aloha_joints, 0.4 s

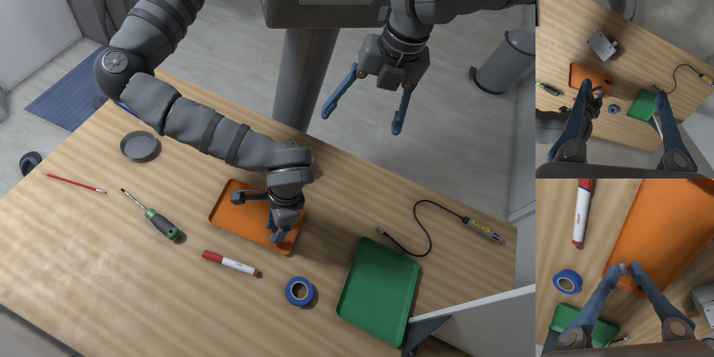R joints 67 40 -87 100 95 -94 -4, 524 -177 791, 9 1 -100, -99 -7 -9, 22. L joints 112 15 -99 107 -100 98 -143, 416 -21 1061, 0 0 -100, 36 93 0, 124. Camera 791 -312 1517, -49 16 -86, 16 98 10
[1.959, 0.269, -1.723, 1.864, -1.745, 1.711, -2.489, 1.00, 1.168, 0.693, -1.518, 1.741, 1.650, -1.647, -0.074, 0.18]

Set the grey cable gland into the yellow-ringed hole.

[1.958, 0.269, -1.723, 1.863, -1.745, 1.711, -2.490, 1.00, 1.140, 0.682, -1.519, 1.710, 1.615, -1.617, -0.099, 0.18]
